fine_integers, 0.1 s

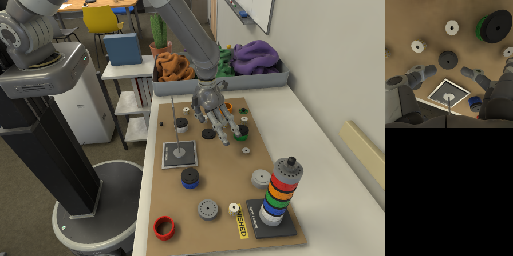R 619 -128 65, 2 -3 -100, 54 -84 4, 53, tips 0 -39 162, 30 125 157, 0 37 164, -30 125 157. Base. Camera 520 -766 626, 4 75 -67, 99 -10 -5
61861,-12846,6494,29745,8793,186,5307,0,-3942,16184,3034,12479,15677,0,3694,16362,-3034,12473,15689,0,0,0

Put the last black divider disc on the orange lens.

61870,-12861,6040,29741,8806,184,5272,0,-3942,16236,3034,12437,15724,0,3652,16364,-3034,12426,15784,-13,0,0
